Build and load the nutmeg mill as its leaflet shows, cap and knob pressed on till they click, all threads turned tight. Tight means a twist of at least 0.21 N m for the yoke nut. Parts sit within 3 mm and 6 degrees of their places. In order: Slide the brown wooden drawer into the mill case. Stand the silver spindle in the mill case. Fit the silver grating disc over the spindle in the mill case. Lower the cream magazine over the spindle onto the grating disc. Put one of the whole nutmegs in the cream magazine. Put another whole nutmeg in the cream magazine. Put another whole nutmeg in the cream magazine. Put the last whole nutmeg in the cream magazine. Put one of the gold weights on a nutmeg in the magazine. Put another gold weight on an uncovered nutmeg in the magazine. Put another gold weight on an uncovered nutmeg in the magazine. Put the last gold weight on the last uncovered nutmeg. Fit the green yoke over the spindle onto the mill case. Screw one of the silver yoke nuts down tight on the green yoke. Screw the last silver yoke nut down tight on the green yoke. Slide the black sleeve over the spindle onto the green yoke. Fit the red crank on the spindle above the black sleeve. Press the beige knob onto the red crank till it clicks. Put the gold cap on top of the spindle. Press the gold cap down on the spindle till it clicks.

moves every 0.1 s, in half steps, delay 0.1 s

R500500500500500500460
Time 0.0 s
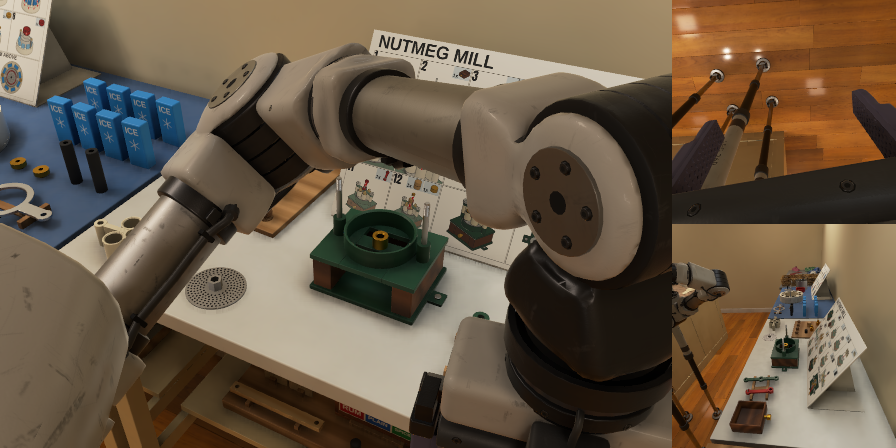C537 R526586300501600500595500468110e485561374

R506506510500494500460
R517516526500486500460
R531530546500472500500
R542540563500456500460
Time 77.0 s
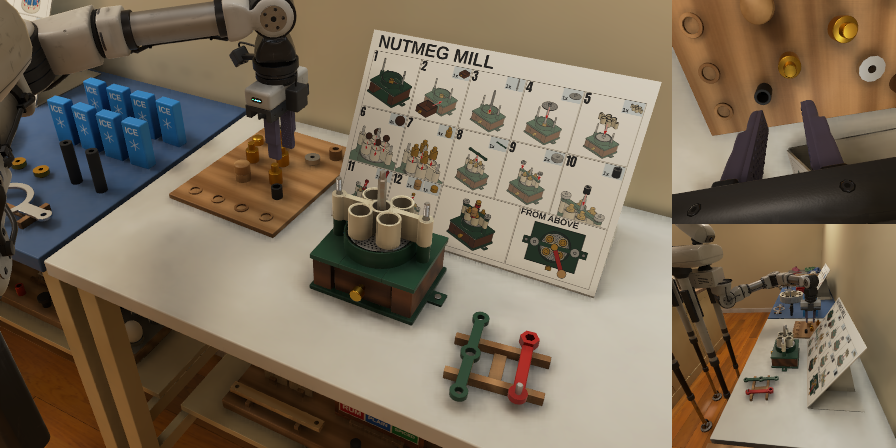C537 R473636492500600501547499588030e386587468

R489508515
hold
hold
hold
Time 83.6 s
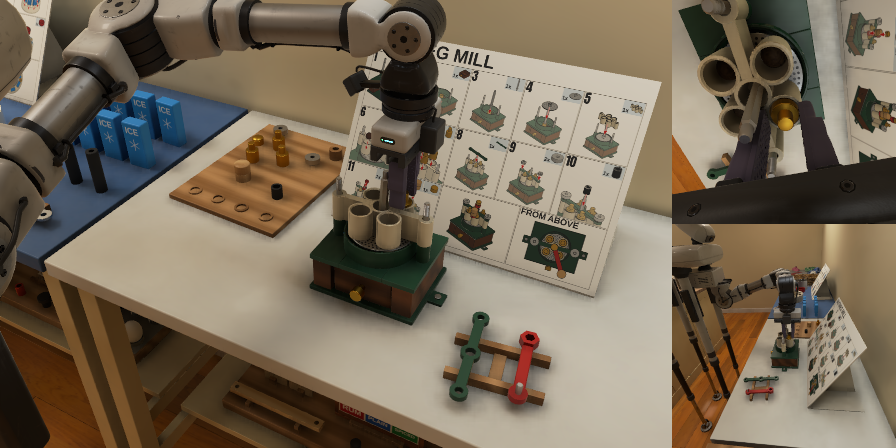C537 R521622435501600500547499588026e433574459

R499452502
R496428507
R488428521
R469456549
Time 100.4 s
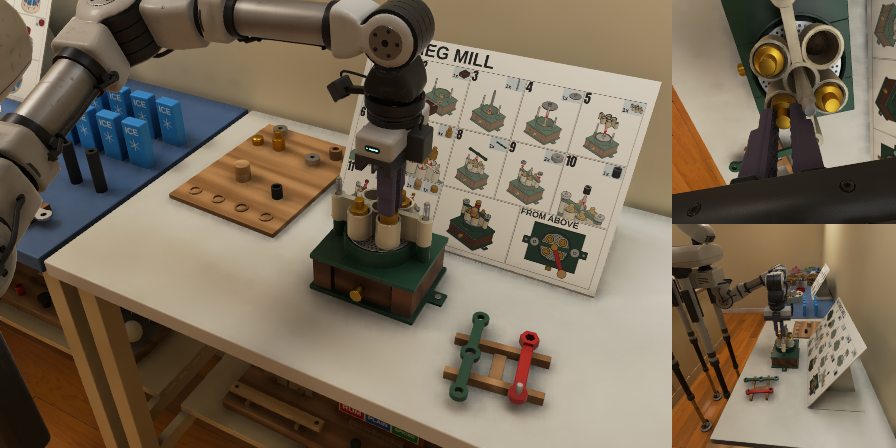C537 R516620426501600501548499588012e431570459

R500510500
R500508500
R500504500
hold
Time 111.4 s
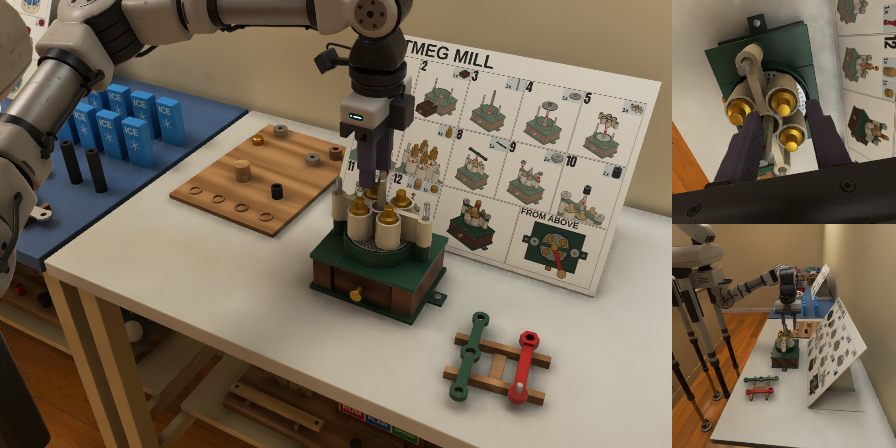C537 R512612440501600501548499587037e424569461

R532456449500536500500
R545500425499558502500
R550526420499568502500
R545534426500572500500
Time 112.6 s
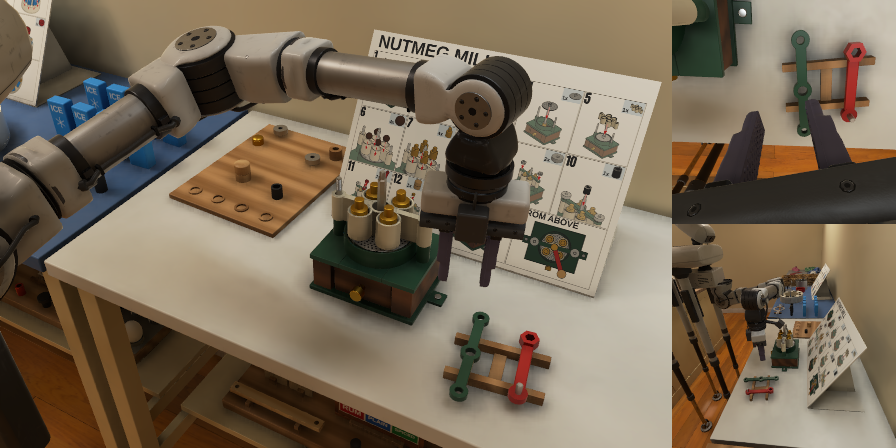C537 R538630396500600501596500471037e461584444

R514574476498514499500
R503556490
R499530497
hold
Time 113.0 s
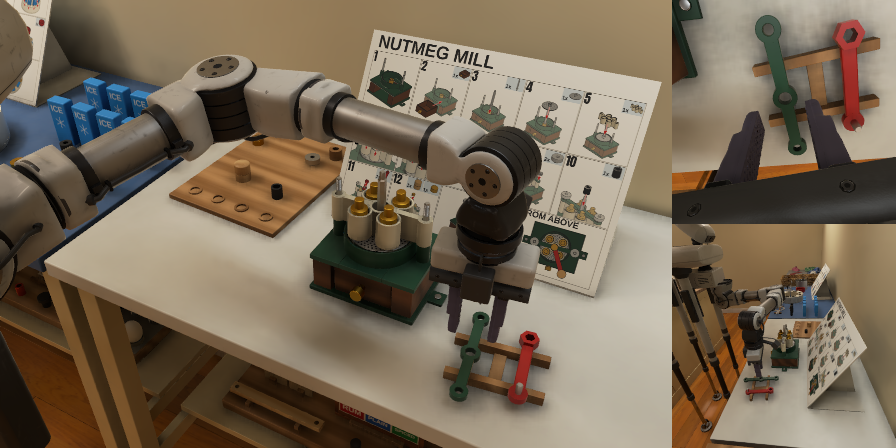C537 R540643393501600500594500465037e464590443

hold
R502502501
R502518501
R502536501500502500500
R500540500
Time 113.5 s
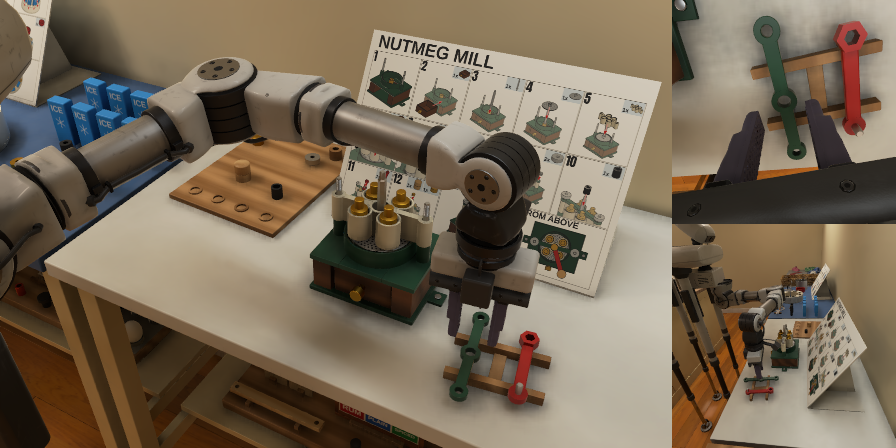C537 R540645393501600500594499465037e464592443

R500534500
R500520500
R500508500
hold
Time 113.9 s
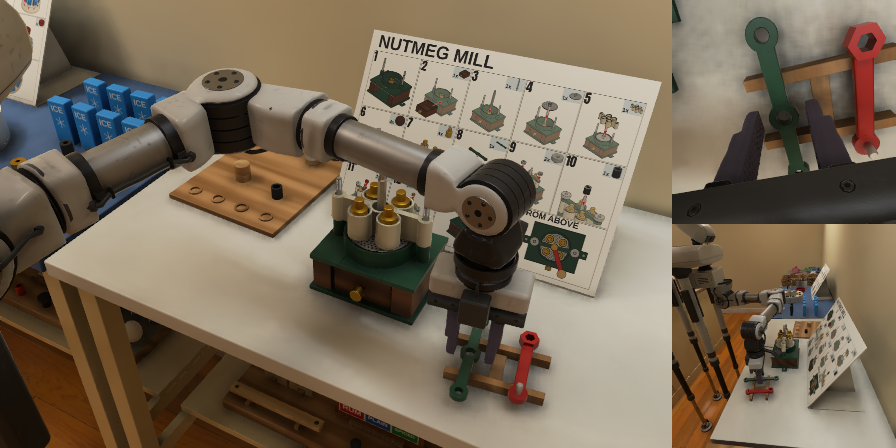C537 R540652393501600500593499464037e464594443

hold
R500500500500500500463
hold
hold
hold
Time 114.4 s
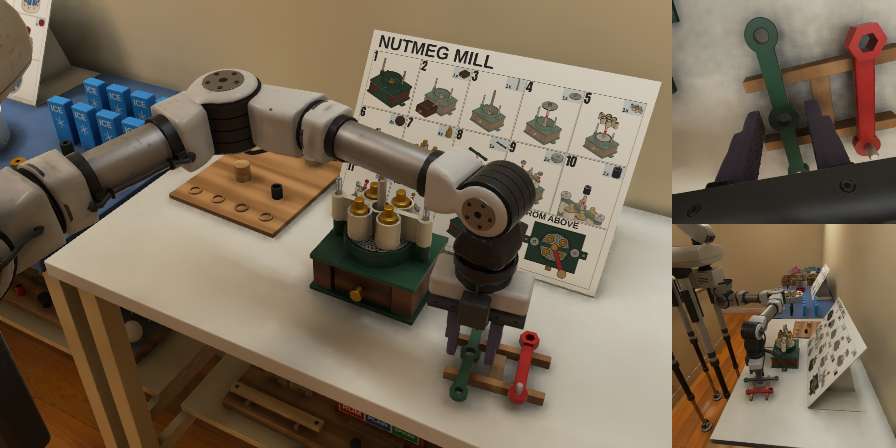C537 R540652393501600500593499464025e464594443

hold
hold
R500496500
R500478500
R497452501500498500500
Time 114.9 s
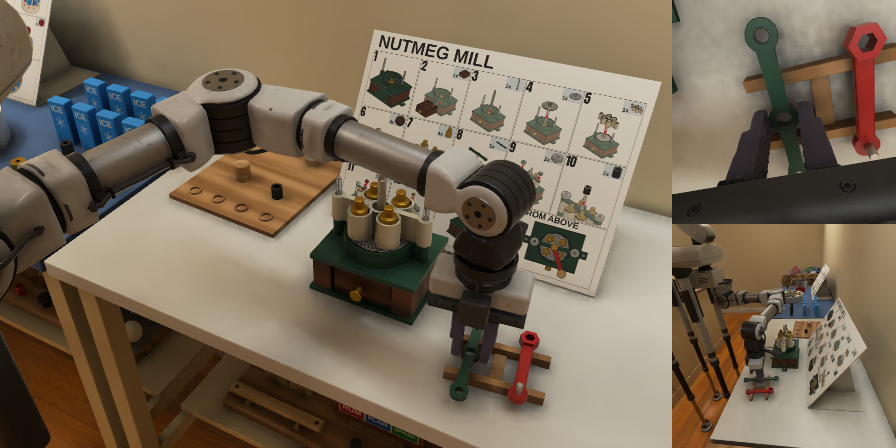C537 R540650393501600500593499464024e464593443

R491426504500494500500
R482408508500490500500
R469402514500482500500e476456514
R455404518500472500500
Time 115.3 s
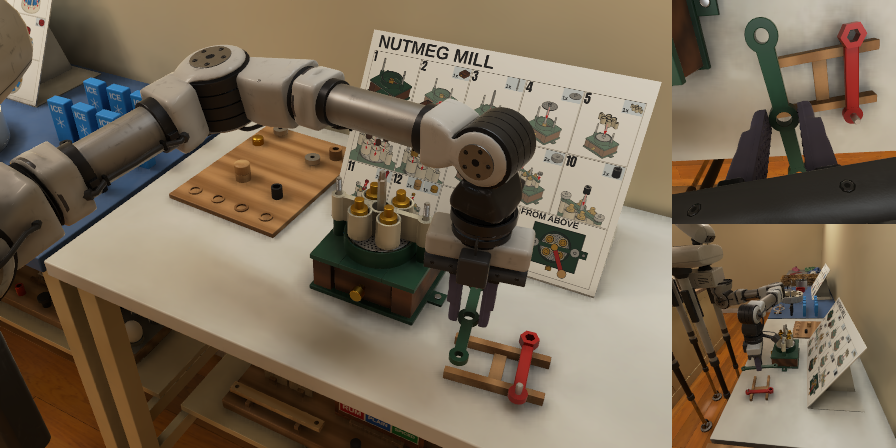C537 R536632395501600500596499472024e460584445

R445414528500456500500
R437426538500442500500
R439442546499434502500
R447456553499430502500
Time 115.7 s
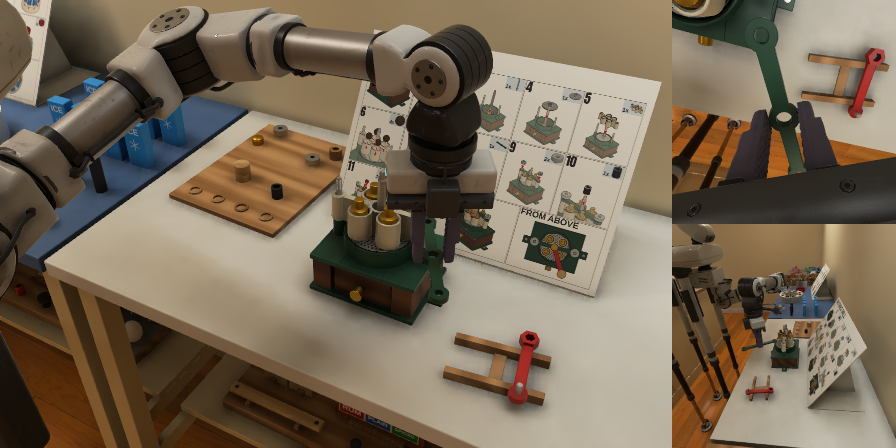C537 R523615402502600501599498512024e448575452

R456466557499428502500
R461470563500430500500
R471470571500430500500
R481470577500430500500
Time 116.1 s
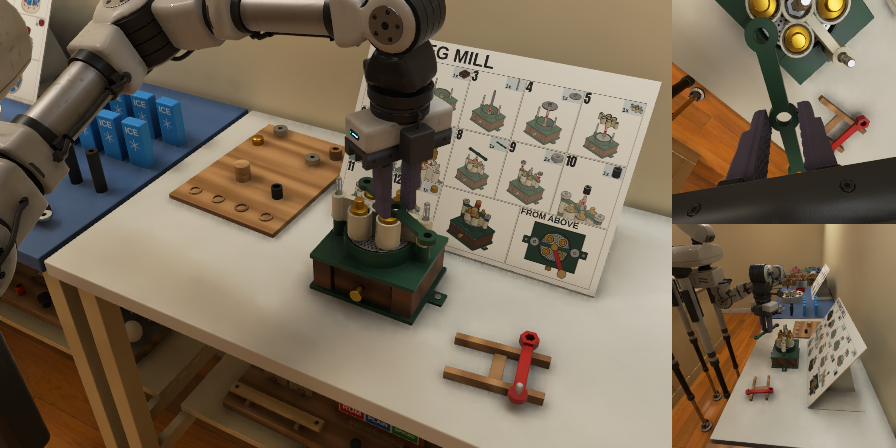C537 R514608416501600500579499561024e435568457

R491478585502434501500
R496490583502444501500
R499514557500466500500
R499534525500486500500
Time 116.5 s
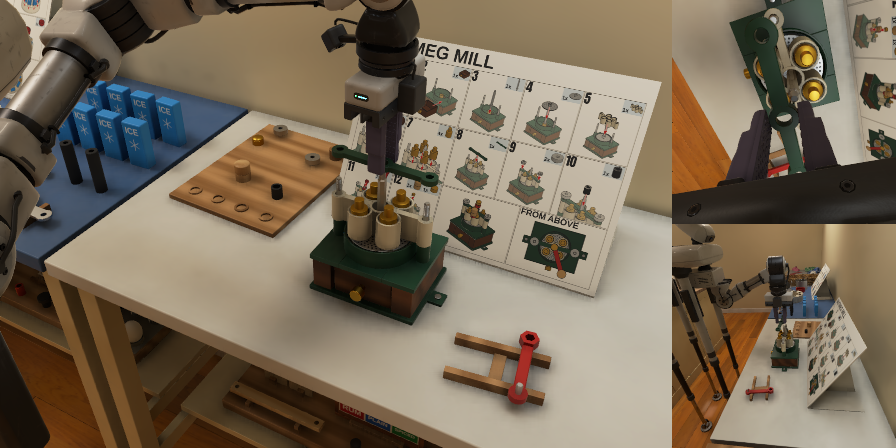C537 R513607432501600501549499587024e428566458

R501528505
hold
hold
hold
hold
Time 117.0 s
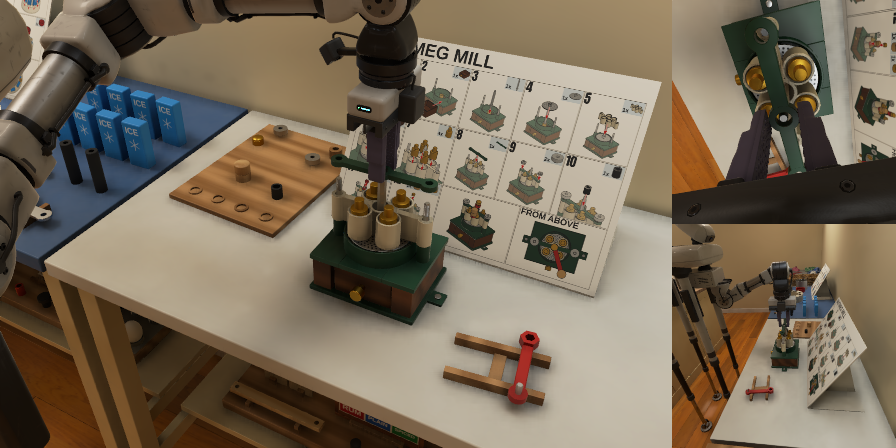C537 R513610433501600501547499588024e428568459

R500504500
R498508499
R498510499
R500510500
R500512500
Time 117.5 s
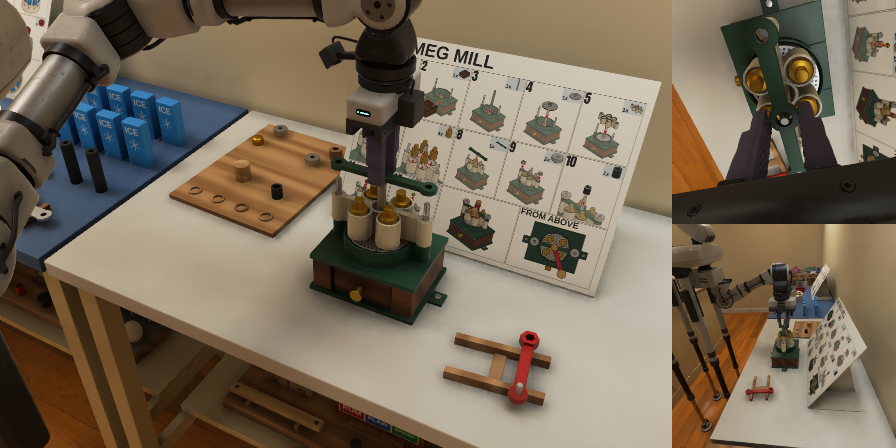C537 R513612433501600501548499588024e427569459

R500512500
R500510500
R500510500
R500510500
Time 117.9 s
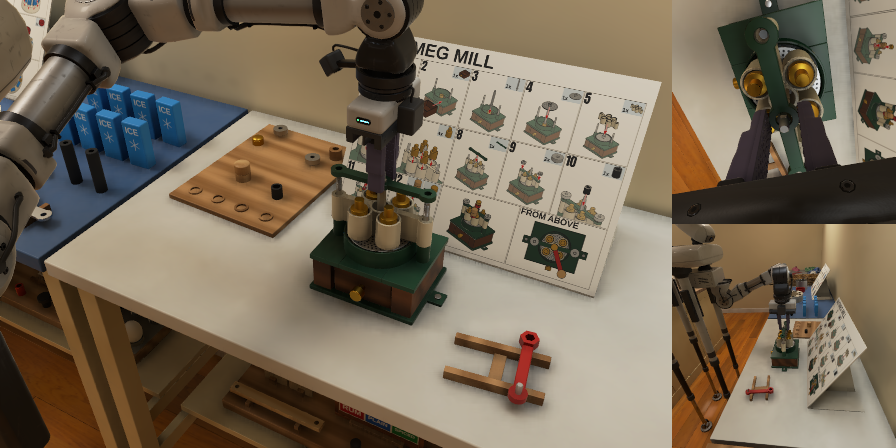C537 R513615433501600501548499588024e427570460

R500510500
R500510500
R500512500
R500512500
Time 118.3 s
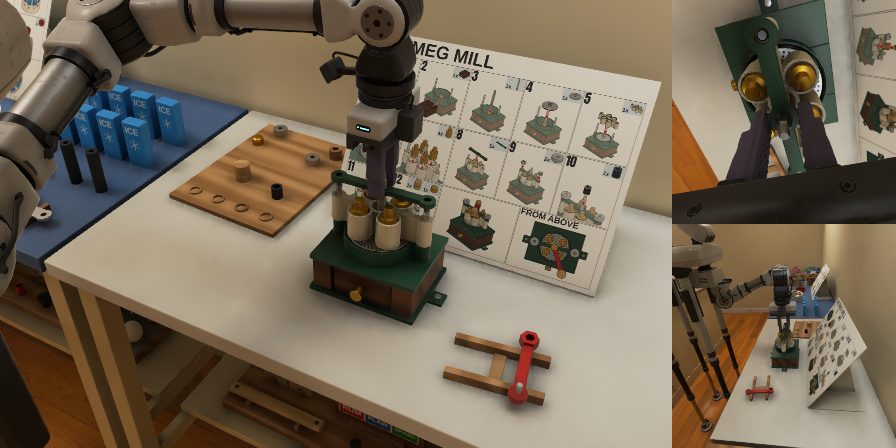C537 R513617433501600501548499588024e427571460

R500510500
R500508500
R500510500
R500510500
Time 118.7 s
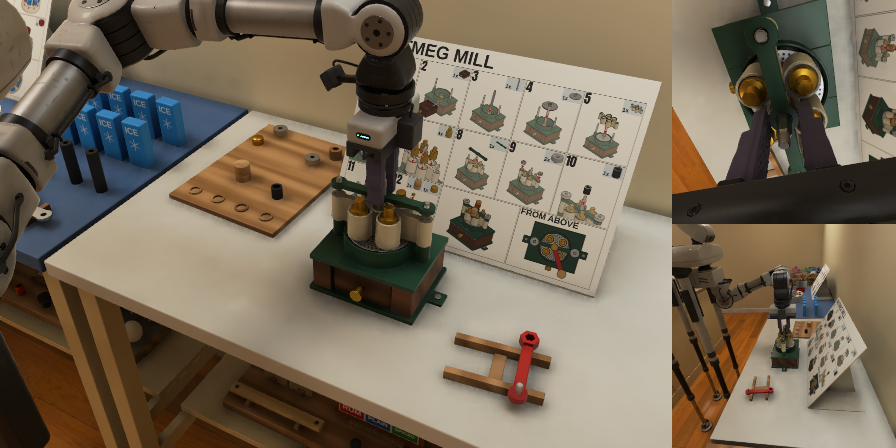C537 R513620433501600501548499588024e427572461

R500510500
R500510500
R500508500
hold
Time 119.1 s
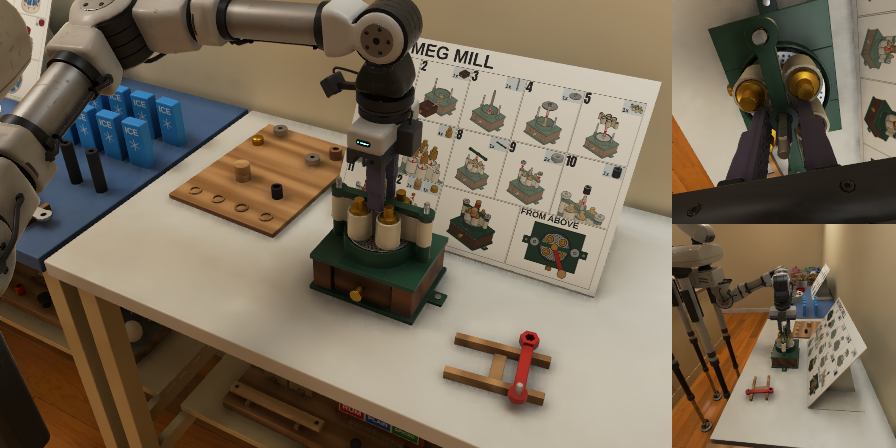C537 R513622433501600501548499588024e427573461

hold
hold
hold
R499498502500500500516
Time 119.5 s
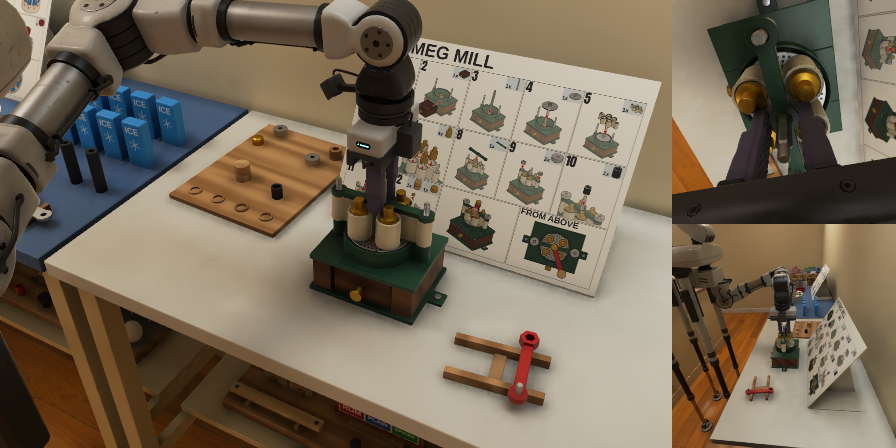C537 R513622433501600501548499588024e427573461

R500500500
R500500500
hold
hold
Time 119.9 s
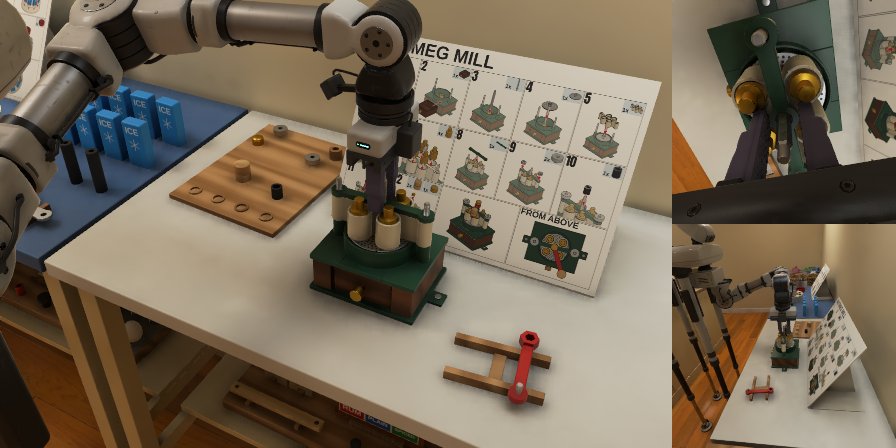C537 R513622433501600501548499588039e427573461

hold
hold
R500486500
R499466502
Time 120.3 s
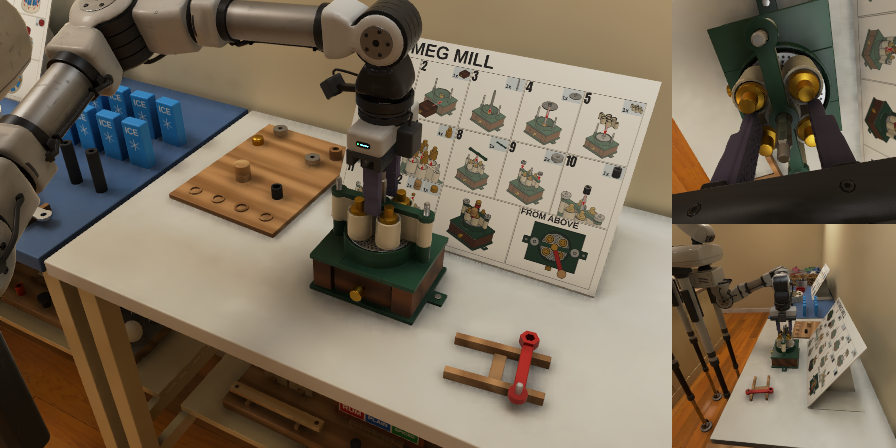C537 R513622433501600501548499588040e427572461

R496442511500498500500
R492422526500494500500
R486422549500486500500
R477438572500476500500
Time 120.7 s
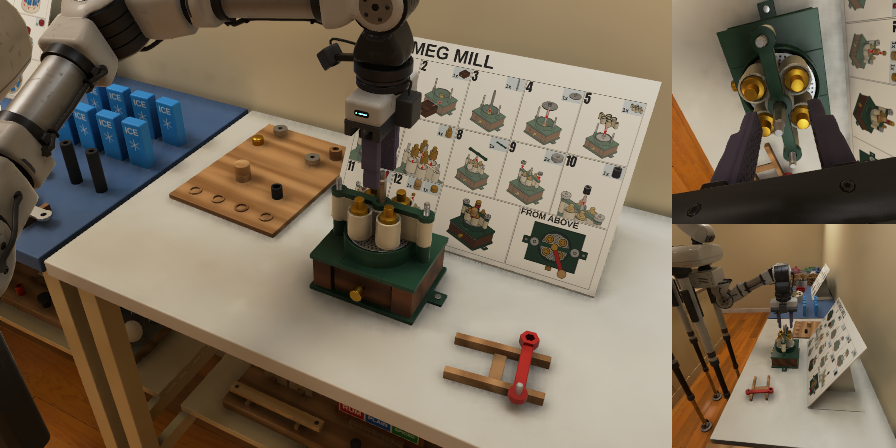C537 R512608437501600501545499589040e424566459

R470462589500466500500
R467482598500458500500
R465500602500452500500
R466510600500448500500
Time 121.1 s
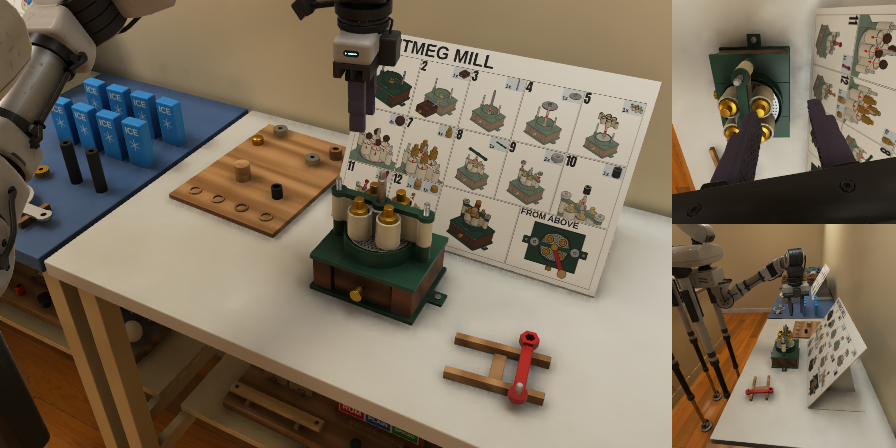C537 R505601457501600501519499598040e416564461

R466516600500446500500
R466516600500446500500
R466516600502446501500
R466516600502448501500
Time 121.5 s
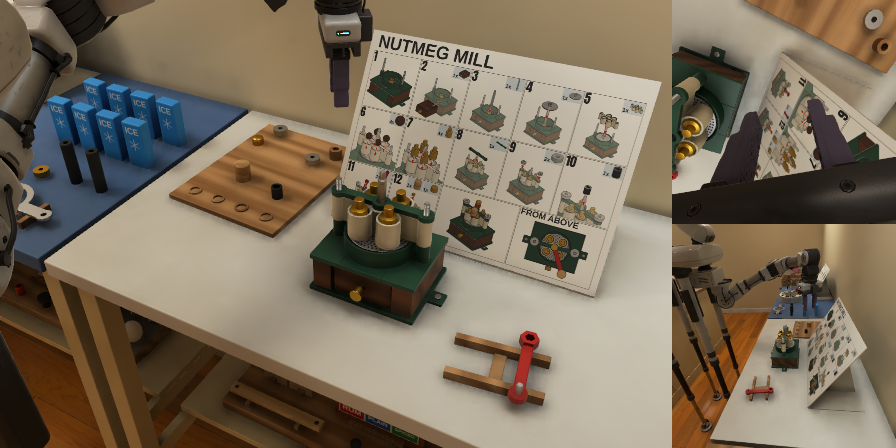C537 R498604479501600500478500598040e410565462

R466516600500452500500
R468518599500456500500
R471532591502464501500
R473554579503472499500
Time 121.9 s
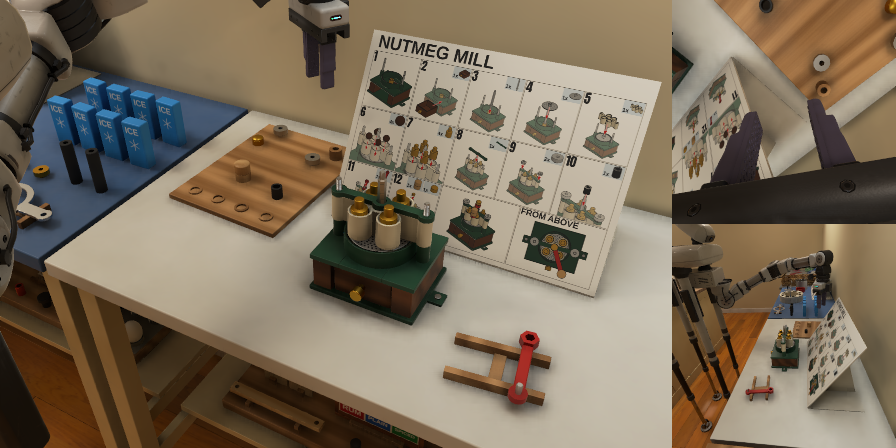C537 R490608501501600500445500584040e410569464

R481578554503484499500
R492594523500494500500
R500602504
R500602500
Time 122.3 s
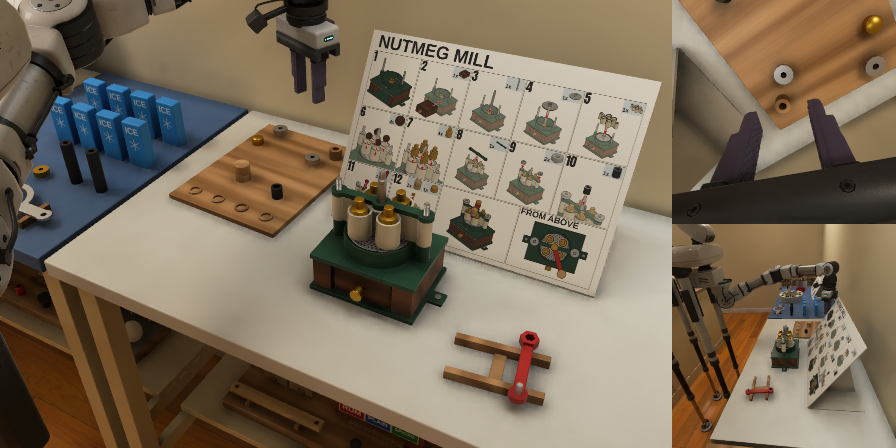C537 R487625510501600500437500577040e408578467

R501586498
R501566498
R501540498
R500516500
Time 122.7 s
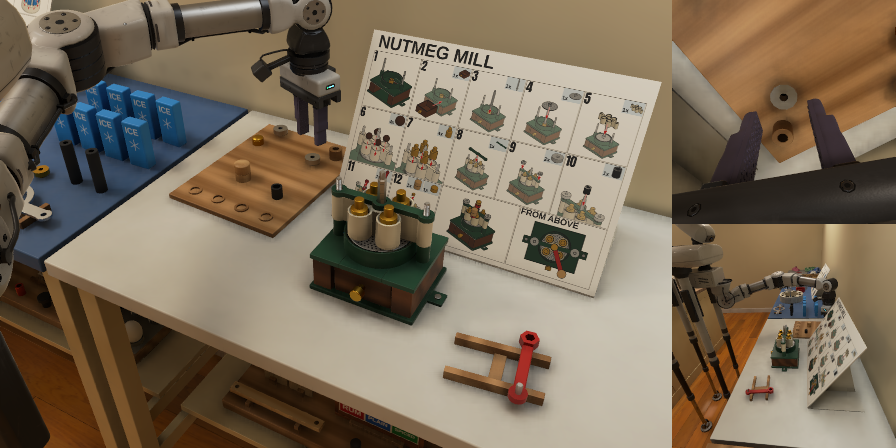C537 R487643510500600501437500578040e406585468

hold
hold
R500518500
R500538500
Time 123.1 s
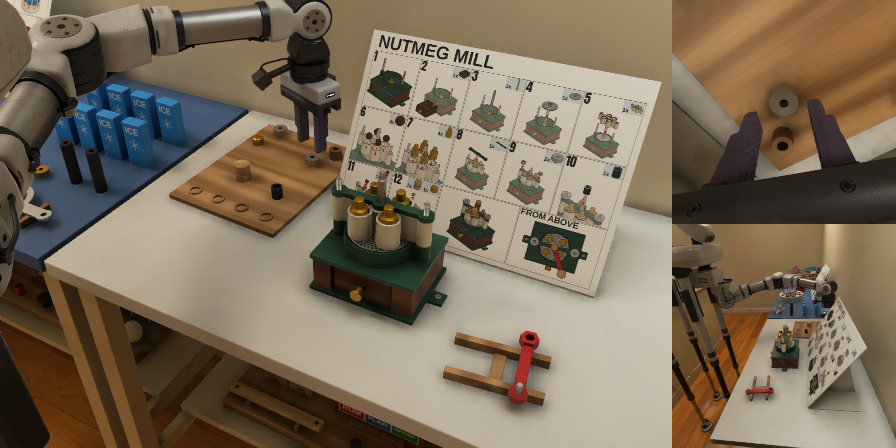C537 R487644510501600501437500578040e406586468

R500544500
R500536500
R500520500
hold
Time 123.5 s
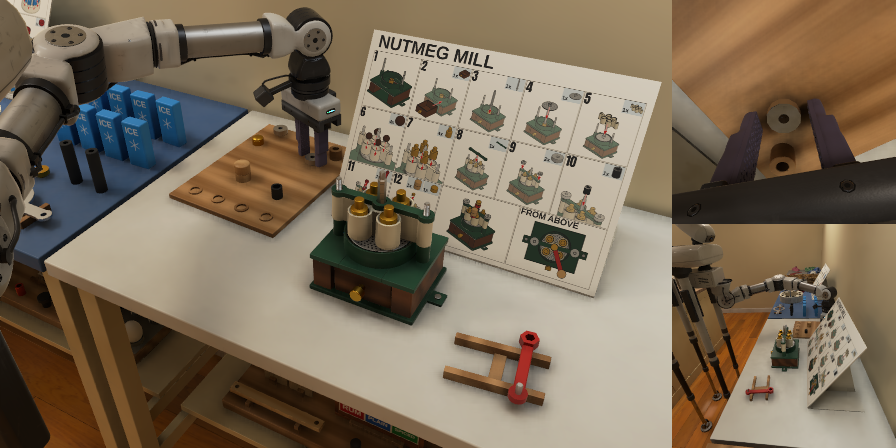C537 R487652510500600501437500578040e406590469

R500500500
hold
R500500500500500500460
hold
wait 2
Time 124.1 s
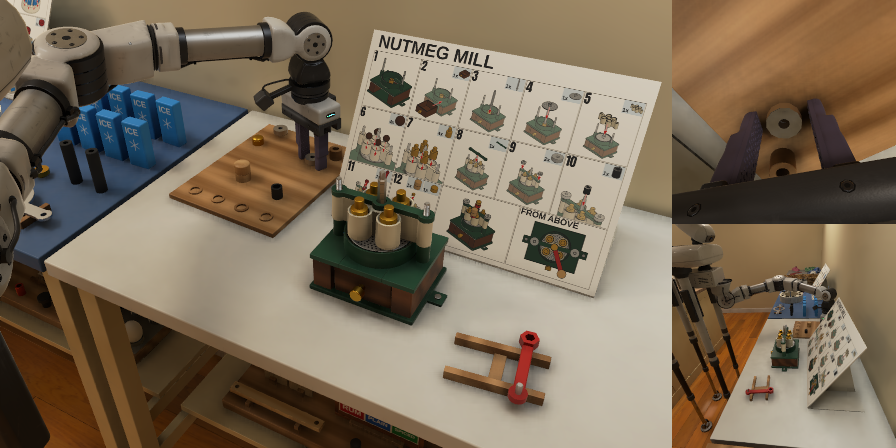C537 R487653510500600501437500578040e406590469

hold
hold
R500496500
R499478502
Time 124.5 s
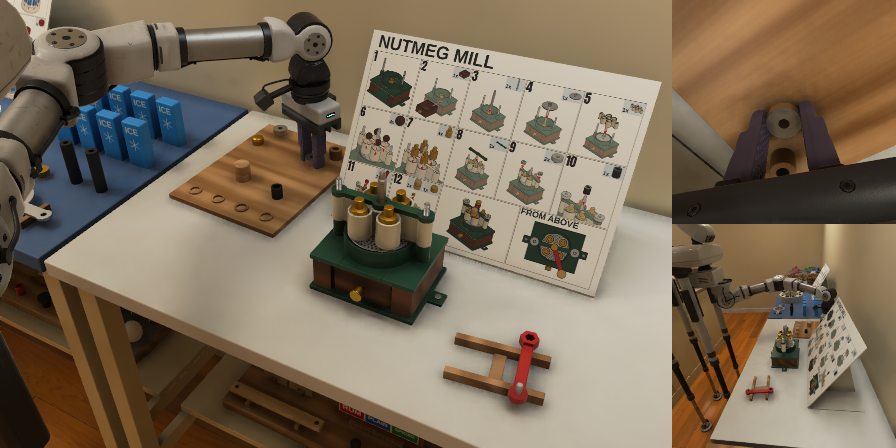C537 R487652510500600501437500578027e406589469

R499454502
R500428500
R500410500
R500398500
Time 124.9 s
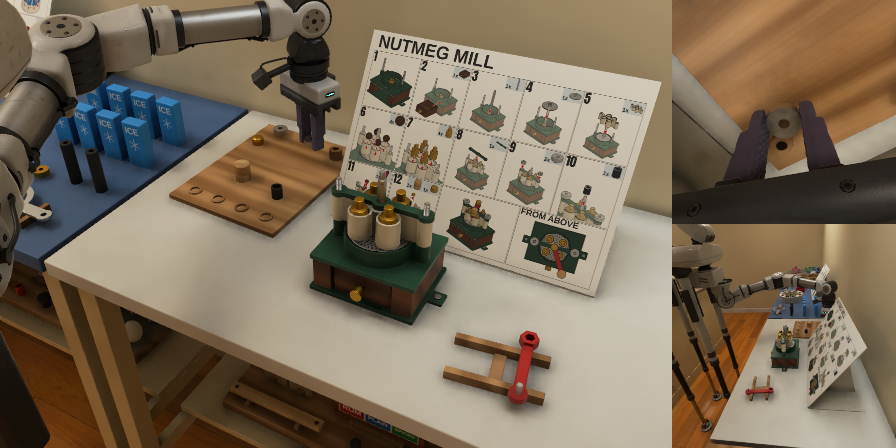C537 R487638510501600501437500578027e406583468

R501394498
R503394495500498500500
R509400484500494500500
R520424456502484501500
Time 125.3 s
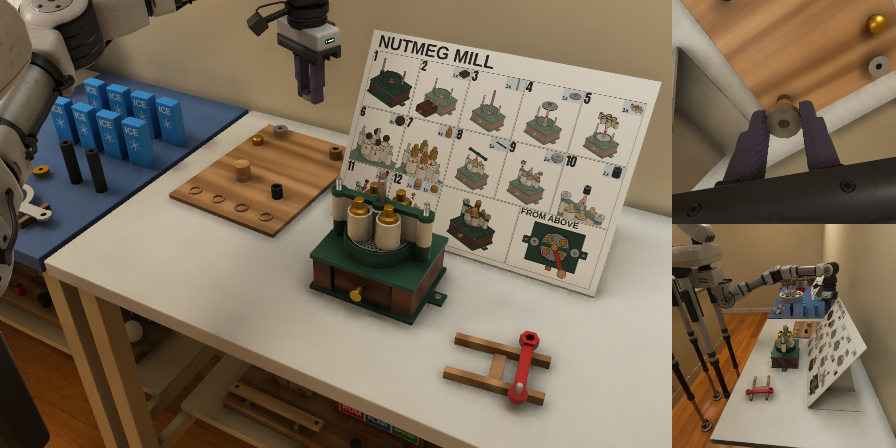C537 R488615509501600501435500576027e409572465

R535450428500474500500
R543474409500464500500
R546488404500458500500
R546494404500452500500
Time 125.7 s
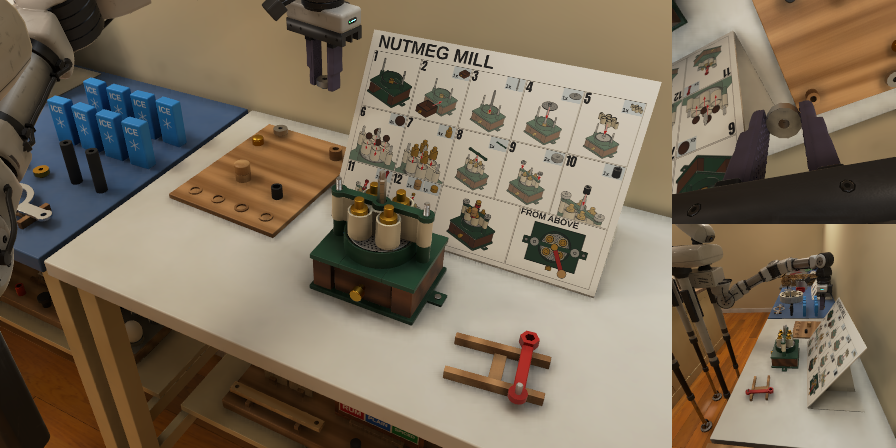C537 R497608490501600502418500558027e411565462

R546496404498446499500e524496495
R547496402498442499500e529506498
R546496404498442499500e533494491
R545494401499442502500e539494488
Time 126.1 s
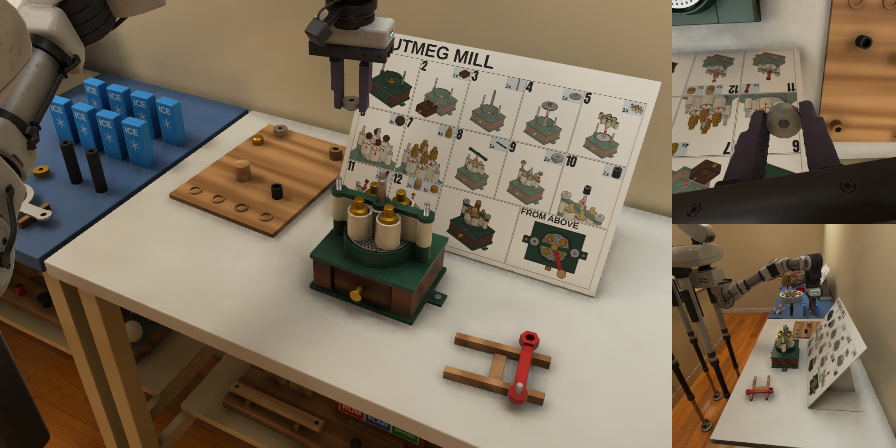C537 R507607469501600501402501520027e417564460

R545494401499440502500e545502489
R546496404500442500500e547500486
R546496404500446500500e552506486
R546494404500450500500e555502481
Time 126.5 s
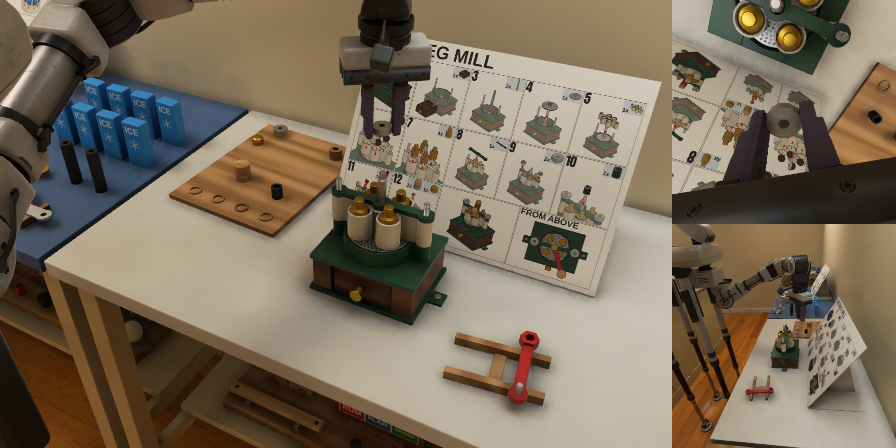C537 R517606448500600501403501477027e428564457

R546498404498454499500e554492474
R543514409498462499500e550492473
R538528422500470500500e545500477
R524540449500482500500
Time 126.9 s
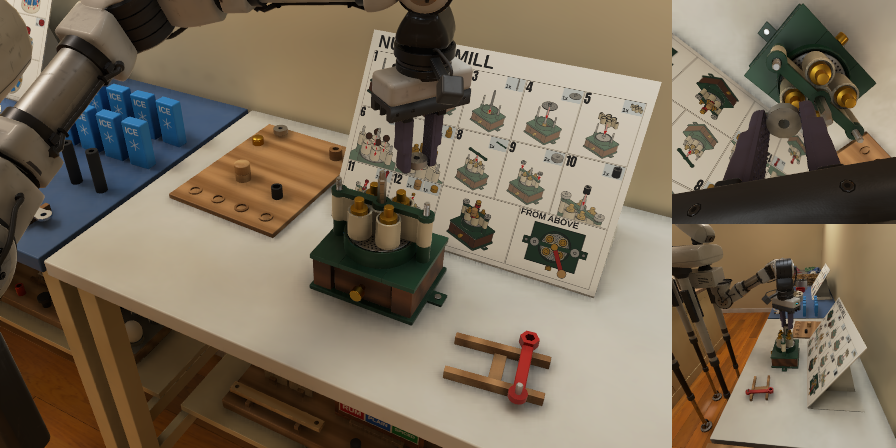C537 R526609428500600501413501450027e439563452

R509542475
R501526494
R500508500
hold
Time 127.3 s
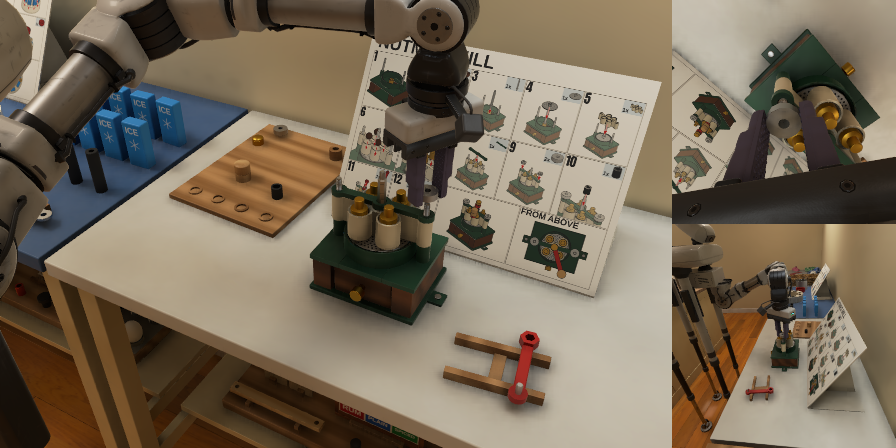C537 R527615425501600500415501448027e441565452

hold
R500502500
R500506500500498500500
R500510500
R500512500
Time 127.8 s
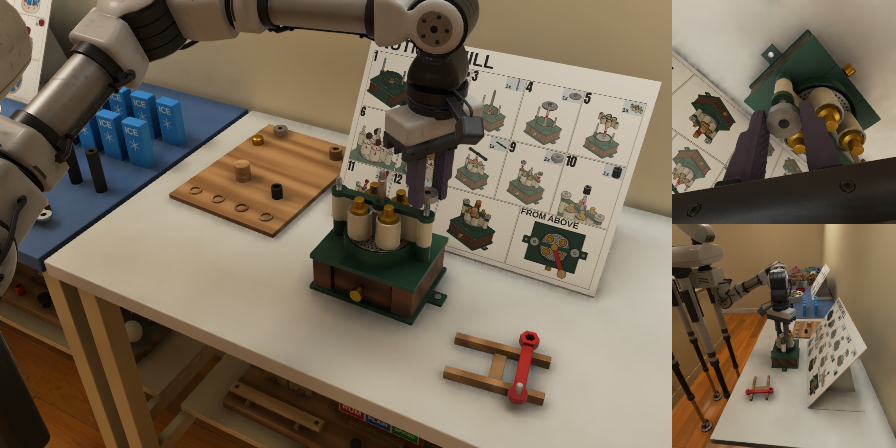C537 R527616425501600500415501447027e441565452

R500512500
R500512500
R500510500
R500510500
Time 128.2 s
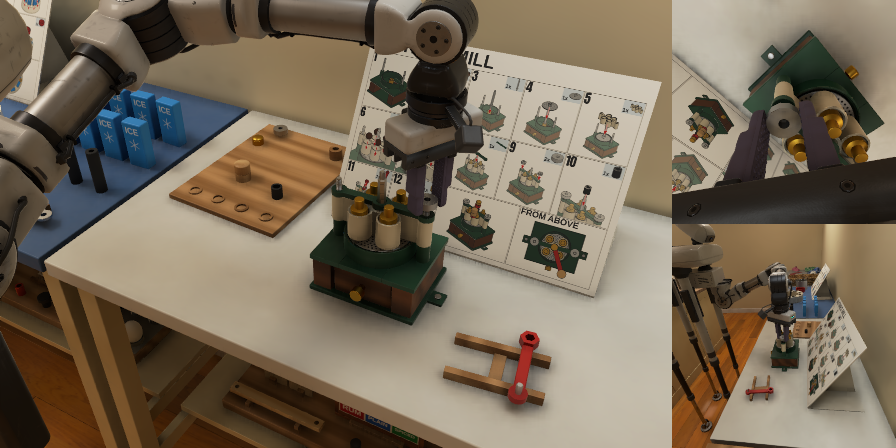C537 R527619425501600500415501447027e441566452

hold
R500500500
hold
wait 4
R499500502500546500500
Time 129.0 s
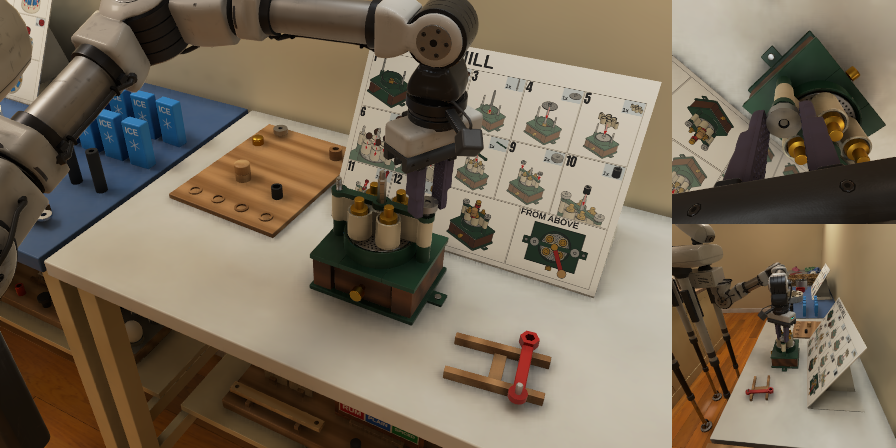C537 R527619425501600501415501447027e441567452

R499500502500592500500
R499500502500610500500
R500500500500610500500
R500500500500610500500
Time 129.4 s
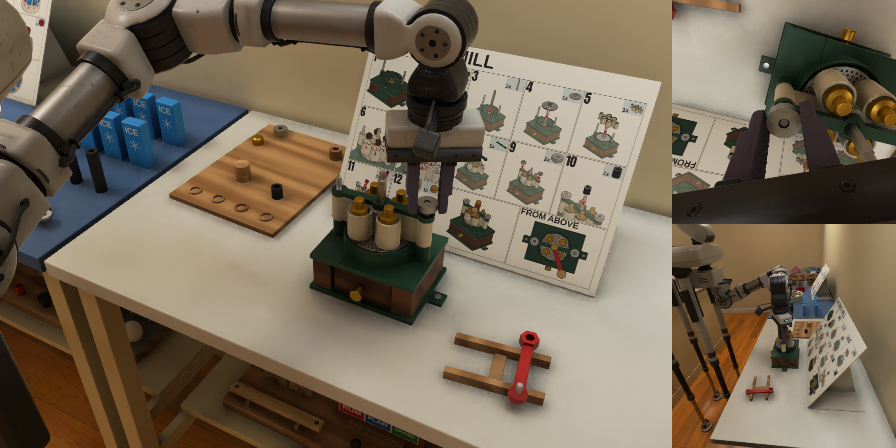C537 R527619425501600501402500519027e442571454

R500500500500612500500
R499500502500612500500
R500500500500610500500
R500500500500610500500
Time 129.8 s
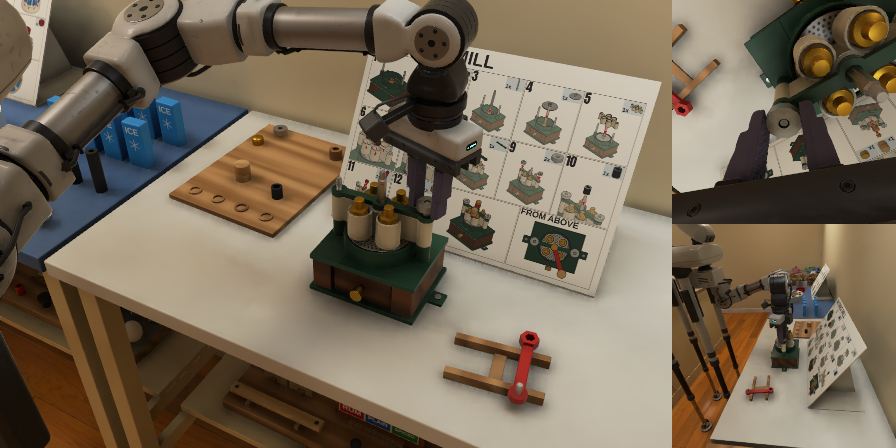C537 R527619425501600501448500586027e443576455

R500500500500612500500e507524504
R500500500500612500500
R500500500500610500500
R500500500500610500500e498494499
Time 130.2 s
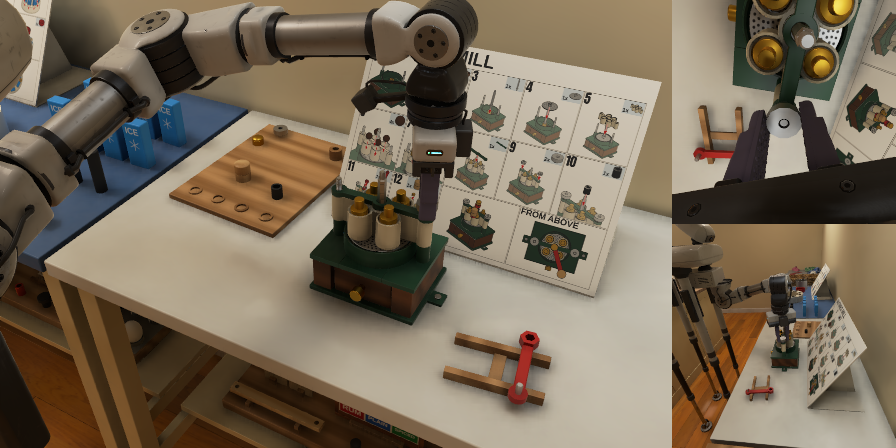C537 R527619425501600501529499596027e444580456

R500500500500612500500
R500500500500612500500
R500500500500610500500
R500500500500610500500e498492499
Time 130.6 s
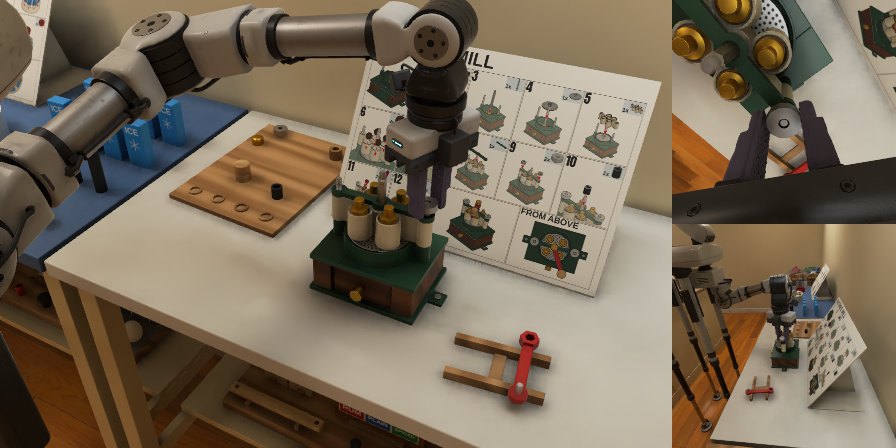C537 R527619425501600500590499543027e444581456

R500500500500612500500e497484498
R500500500500612500500
R500500500500610500500
R500500500500610500500e500500500
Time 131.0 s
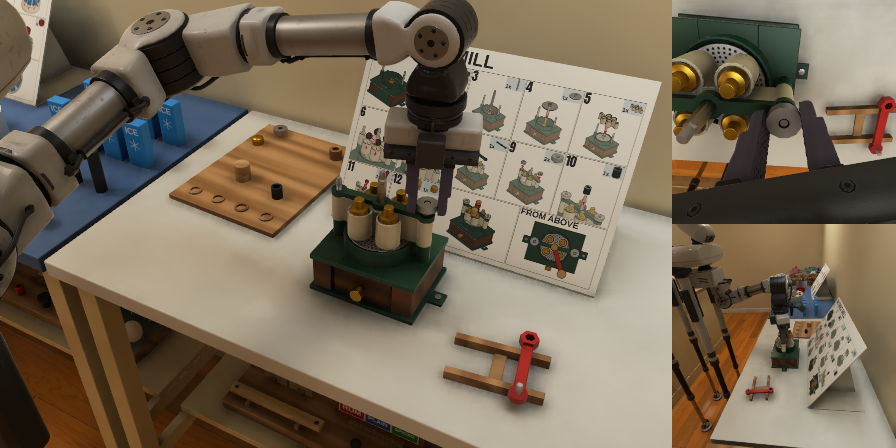C537 R527619425501600500593499462027e444581456

R500500500500612500500e497488498
R500500500500612500500
R500500500500610500500
R500500500500610500500
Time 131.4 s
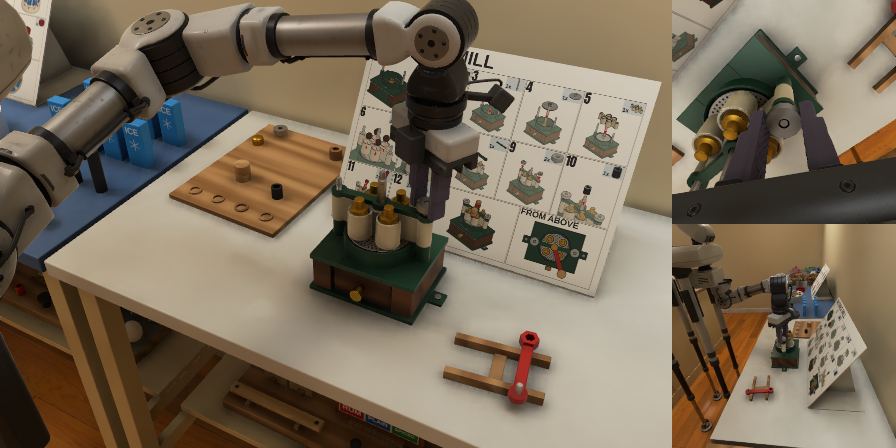C537 R527619425501600500534500406027e444581456

R500500500500604500500
R500500500500566500500
hold
R500500500500504500500
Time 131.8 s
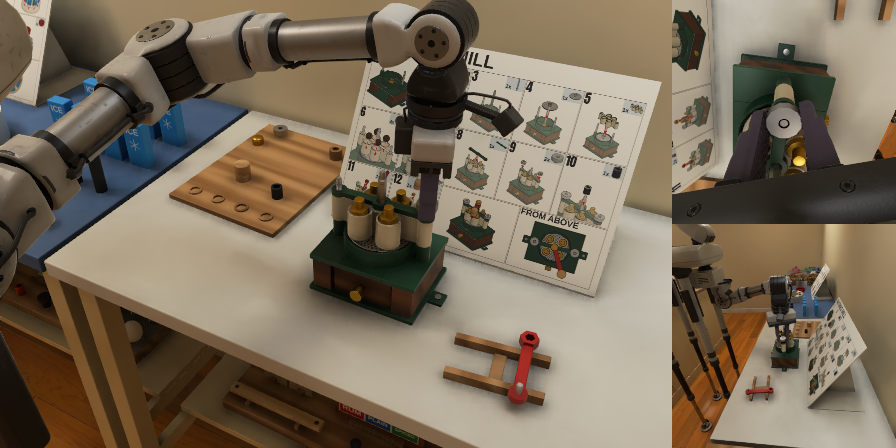C537 R527619425500600500485500401027e444583456

hold
hold
R500500500500498500510
R500500500500496500509
R500500500500490500500
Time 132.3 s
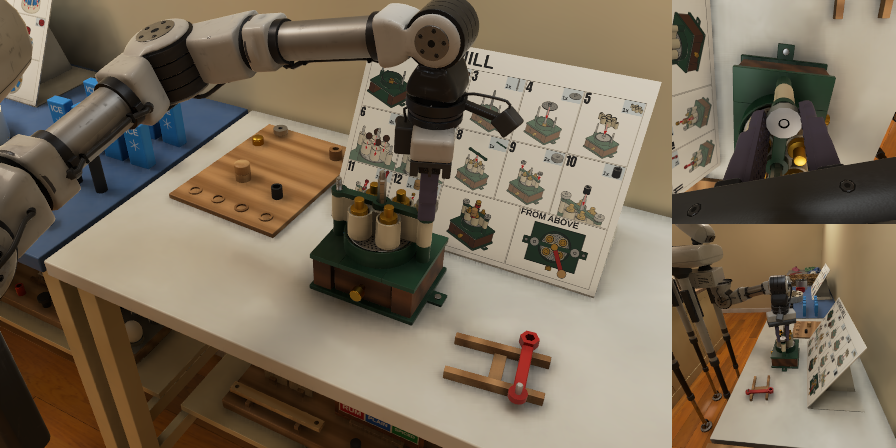C537 R527619425500600500486500401027e444583456

R500500500500478500500
R500500500500444500500
R500500500500410500500
R500500500500396500500
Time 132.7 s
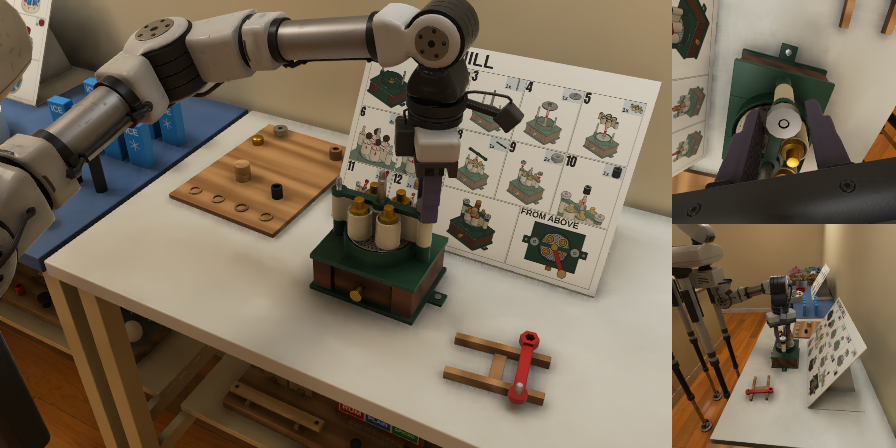C537 R527620425500600500517500401036e444581456

R500498500500394500500
R500500500500392500500
R500500500500392500500
R500500500500394500500
